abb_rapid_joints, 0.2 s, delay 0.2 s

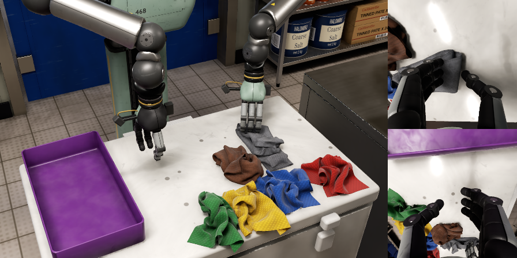R joints 115 28 -121 89 -72 22 -32, 588 -201 971, -1 0 -100, -100 1 1, 34, tips 0 -26 145, 23 25 147, 0 25 147, -23 25 147. L joints 99 43 -112 119 -63 -11 132, 495 158 875, 20 -12 -97, -83 51 -24, 35, tips 0 27 145, 23 -26 147, 0 -26 147, -23 -26 147. Torso joints 715. Base. Camera 1524 -527 1780, -72 34 -60, 43 90 0
T_ROB_R: MoveAbsJ [114.9,28.3,-121.4,88.6,-71.7,22.4,-31.9], vmax, fine, tool0;
T_ROB_R: g_MoveTo 33.7;
T_ROB_R: Set_thumb [0.0,-26.4,145.0];
T_ROB_R: Set_index [23.0,25.2,146.9];
T_ROB_R: Set_middle [0.0,25.1,146.6];
T_ROB_R: Set_ring [-23.0,24.8,146.7];
T_ROB_L: MoveAbsJ [99.1,42.9,-111.8,119.1,-63.3,-11.3,131.8], vmax, fine, tool0;
T_ROB_L: g_MoveTo 35.4;
T_ROB_L: Set_thumb [0.0,27.4,144.9];
T_ROB_L: Set_index [23.0,-25.7,146.9];
T_ROB_L: Set_middle [0.0,-25.7,146.8];
T_ROB_L: Set_ring [-23.0,-25.6,146.8];
Set_torso [715.2];
Set_base [0.0,0.0,0.0];

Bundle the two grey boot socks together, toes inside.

T_ROB_R: MoveAbsJ [114.8,28.3,-121.4,88.4,-71.6,22.5,-32.0], vmax, fine, tool0;
T_ROB_R: g_MoveTo 34.0;
T_ROB_R: Set_thumb [0.0,-25.7,145.0];
T_ROB_R: Set_index [23.0,25.3,146.9];
T_ROB_R: Set_middle [0.0,25.2,146.5];
T_ROB_R: Set_ring [-23.0,24.3,147.0];
T_ROB_L: MoveAbsJ [98.7,42.7,-111.9,118.9,-63.0,-11.6,131.7], vmax, fine, tool0;
T_ROB_L: g_MoveTo 32.0;
T_ROB_L: Set_thumb [0.0,24.9,144.2];
T_ROB_L: Set_index [23.0,-23.8,146.4];
T_ROB_L: Set_middle [0.0,-23.7,146.8];
T_ROB_L: Set_ring [-23.0,-23.6,146.8];
Set_base [-0.2,0.0,0.0];
